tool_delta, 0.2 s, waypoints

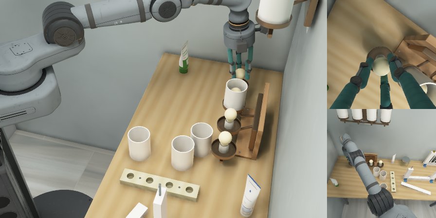R 266 886 1084, 15 99 0, 85 -13 -51, 38. Camera 1010, 0 70 72, 100 0 0

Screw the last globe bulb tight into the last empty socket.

R500500500502501557497
